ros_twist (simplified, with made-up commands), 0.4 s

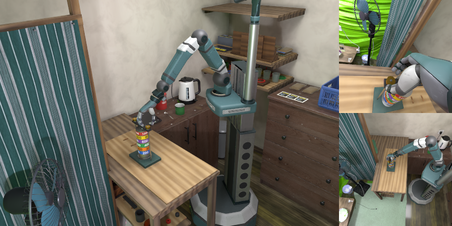R 585 237 295, 1 30 -95, 100 -1 1, 42, tips 15 18 124, 24 75 125, 6 75 126. Base. Camera 659 1692 1116, -13 -88 -46, -98 17 -5

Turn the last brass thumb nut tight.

twist: {linear: {x: 0.047, y: -0.073, z: 0.056}, angular: {x: -0.31, y: -0.09, z: 0.26}}
gripper: {position: 0.043}
thumb: {thumb_x: 0.000, thumb_y: 0.000, thumb_z: 0.000}
index: {index_x: 0.000, index_y: 0.000, index_z: 0.000}
middle: {middle_x: 0.000, middle_y: 0.000, middle_z: 0.000}
cmd_vel: {linear: {x: 0.000, y: 0.000}, angular: {z: 0.000}}
